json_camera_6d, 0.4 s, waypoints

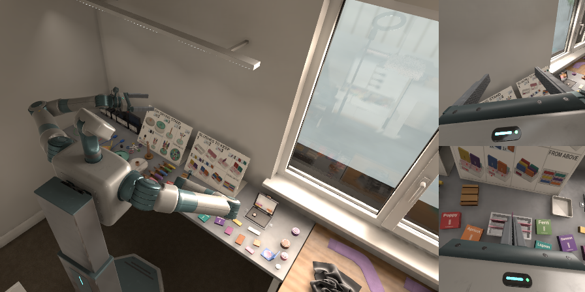R -150 292 1902, 24 32 91, 83 42 -37, 2. L -412 -257 1772, 88 -6 47, 40 63 -66, 128. Base. Camera 1560, 9 -75 -65
{"right": {"position": [-0.150, 0.292, 1.902], "rotation": [0.502, -0.849, 0.164, 0.830, 0.419, -0.369], "gripper": 0.002}, "left": {"position": [-0.412, -0.257, 1.772], "rotation": [0.260, -0.772, -0.579, 0.399, 0.633, -0.664], "gripper": 0.128}, "base": [0.000, 0.000, 0.000]}

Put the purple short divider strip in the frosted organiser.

{"right": {"position": [-0.152, 0.297, 1.904], "rotation": [0.490, -0.864, 0.117, 0.829, 0.420, -0.370], "gripper": 0.000}, "left": {"position": [-0.412, -0.257, 1.772], "rotation": [0.260, -0.772, -0.580, 0.399, 0.633, -0.663], "gripper": 0.128}, "base": [0.000, 0.000, 0.000]}
